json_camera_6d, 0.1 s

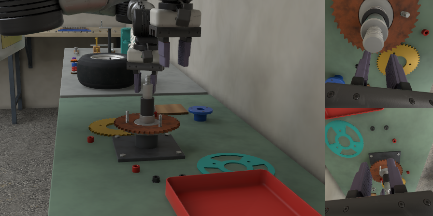R 24 -100 914, -3 96 27, -95 6 -29, 30. L -46 -54 1187, -4 98 20, -99 -6 11, 30. Base. Camera 418, 3 -96 -27
{"right": {"position": [0.024, -0.100, 0.914], "rotation": [0.299, 0.264, -0.917, -0.954, 0.057, -0.295], "gripper": 0.030}, "left": {"position": [-0.046, -0.054, 1.187], "rotation": [-0.123, 0.194, -0.973, -0.992, -0.061, 0.113], "gripper": 0.030}, "base": [0.000, 0.000, 0.000]}

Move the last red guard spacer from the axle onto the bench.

{"right": {"position": [0.024, -0.100, 0.914], "rotation": [0.299, 0.265, -0.917, -0.954, 0.056, -0.295], "gripper": 0.030}, "left": {"position": [-0.020, -0.035, 1.194], "rotation": [-0.312, 0.179, -0.933, -0.949, -0.107, 0.297], "gripper": 0.030}, "base": [0.000, 0.000, 0.000]}
